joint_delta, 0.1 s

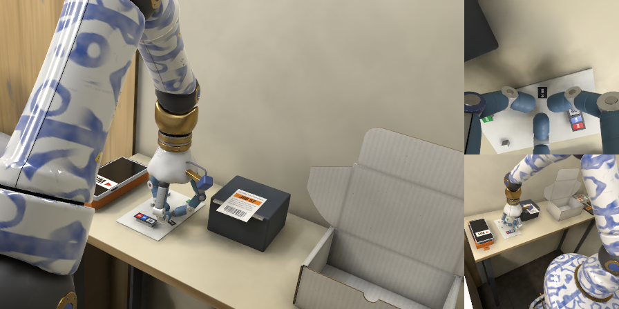R joints -18 35 0 100 -1 45 -115, 513 143 15, 0 -1 -100, -69 72 -1, 15, tips 0 -16 132, 14 8 132, -13 7 132. Torso joints 514. Base. Camera -156 -310 558, 80 40 -44, 50 -86 12

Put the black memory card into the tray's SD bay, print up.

R504502503507503486496501t500500500i501500500m499500500 B500500500
